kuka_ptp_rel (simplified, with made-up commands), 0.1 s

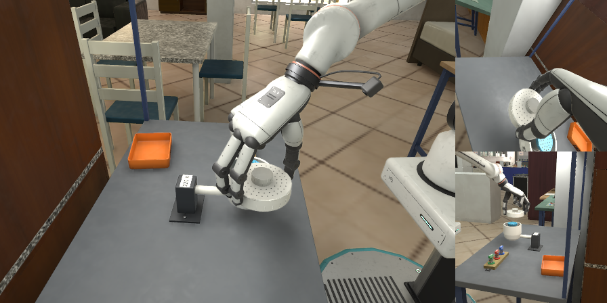R joints -6 0 119 17 32 -46, 587 123 189, 0 0 -100, 90 43 0, 106, tips 21 2 177, 34 129 178, 9 130 178, -14 61 79, -31 59 72. Torso joints 493. Base. Camera 700 584 563, -8 -83 -55, -100 8 3

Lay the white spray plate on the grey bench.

PTP_REL {A1 -1.37, A2 0.05, A3 0.68, A4 -3.72, A5 -1.96, A6 7.08}
GRIP(91.3)
